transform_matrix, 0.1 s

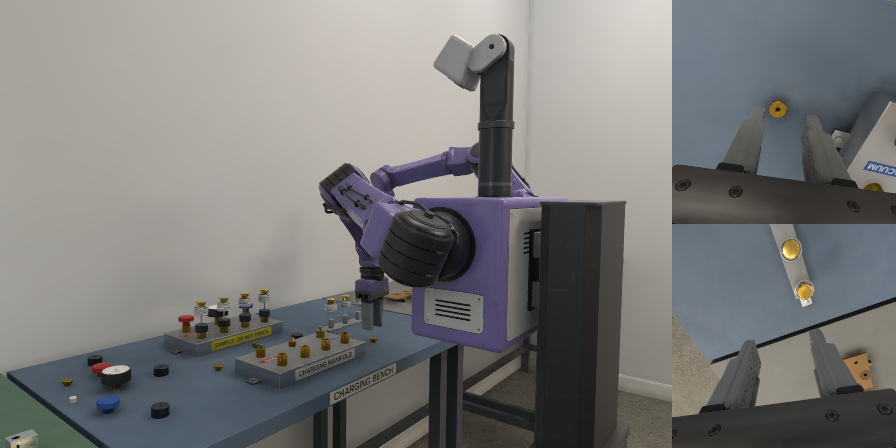R 578 -386 237, 0 0 -100, 98 -18 0, 50. L 447 -152 54, -1 0 -100, -10 99 0, 38. Base. Camera -340 908 405, 65 -75 -6, -76 -65 0
right matrix: 0.181 0.984 -0.001 0.578 0.984 -0.181 0.004 -0.386 0.004 -0.002 -1.000 0.237; gripper: 0.050
left matrix: -0.995 -0.104 -0.010 0.447 -0.104 0.995 0.002 -0.152 0.010 0.004 -1.000 0.054; gripper: 0.038
base: 0.000 0.000 0.000

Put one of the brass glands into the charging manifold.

right matrix: 0.181 0.984 -0.001 0.577 0.984 -0.181 0.004 -0.385 0.003 -0.001 -1.000 0.238
left matrix: -0.995 -0.104 -0.002 0.449 -0.104 0.995 -0.003 -0.158 0.002 -0.003 -1.000 0.039
